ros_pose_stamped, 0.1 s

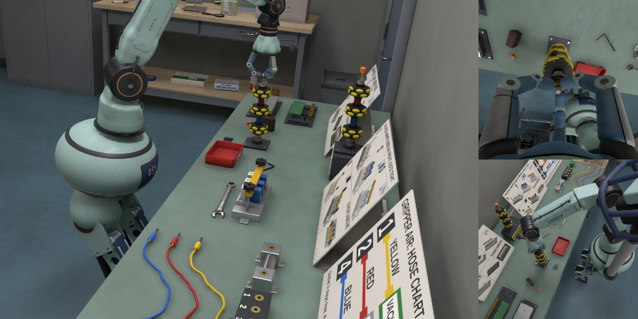R 374 277 260, 0 0 -100, -33 -95 0, 14, tips 0 -15 132, 13 4 132, -11 11 133. Base. Camera 635 -1489 755, -16 89 -42, 97 21 8
pose: {position: {x: 0.3739, y: 0.2774, z: 0.2604}, orientation: {x: 0.986, y: -0.165, z: -0.001, w: 0.000}}
gripper: {position: 0.0137}
thumb: {thumb_x: 0.0000, thumb_y: -0.0146, thumb_z: 0.1320}
index: {index_x: 0.0135, index_y: 0.0041, index_z: 0.1322}
middle: {middle_x: -0.0114, middle_y: 0.0111, middle_z: 0.1331}
base: {forward: 0.0000, left: 0.0000, turn_left: 0.000}

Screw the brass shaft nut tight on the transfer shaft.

pose: {position: {x: 0.3735, y: 0.2783, z: 0.2584}, orientation: {x: 0.947, y: -0.321, z: -0.001, w: 0.000}}
gripper: {position: 0.0000}
thumb: {thumb_x: 0.0000, thumb_y: -0.0073, thumb_z: 0.1279}
index: {index_x: 0.0010, index_y: 0.0039, index_z: 0.1262}
middle: {middle_x: -0.0037, middle_y: -0.0018, middle_z: 0.1249}
